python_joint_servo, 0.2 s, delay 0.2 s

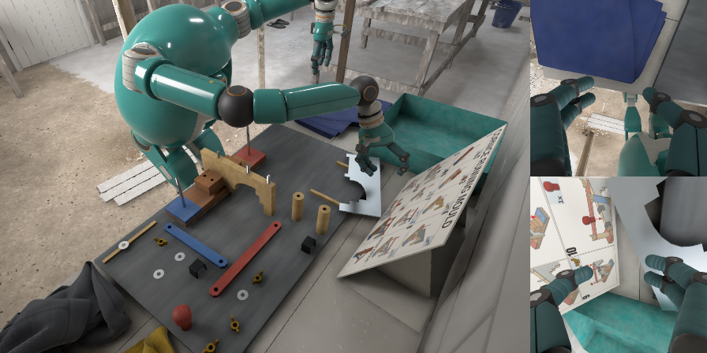R joints 111 36 -70 56 -112 74 57, 747 -90 91, 44 -2 -90, -88 18 -43, 62, tips 0 -40 139, 12 39 140, -12 39 140. L joints 112 80 -59 119 -70 100 -22, 428 216 204, 0 -1 -100, 0 -100 1, 60, tips 0 39 145, 12 -38 147, -12 -38 147. Torso joints 380. Base. Camera 785 -827 686, -36 65 -67, 88 47 -2
right.servo_j([1.939, 0.623, -1.229, 0.971, -1.954, 1.290, 0.998])
right.gripper.move(0.062)
right.move_thumb(0.000, -0.040, 0.139)
right.move_index(0.012, 0.039, 0.140)
right.move_middle(-0.012, 0.039, 0.140)
left.servo_j([1.957, 1.404, -1.030, 2.071, -1.228, 1.750, -0.393])
left.gripper.move(0.060)
left.move_thumb(0.000, 0.039, 0.145)
left.move_index(0.012, -0.038, 0.147)
left.move_middle(-0.012, -0.038, 0.147)
torso.move(0.380)
base.move(0.000, 0.000, 0.000)

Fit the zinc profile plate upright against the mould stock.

right.servo_j([1.921, 0.557, -1.144, 0.846, -1.942, 1.292, 1.514])
right.gripper.move(0.063)
right.move_middle(-0.012, 0.039, 0.141)
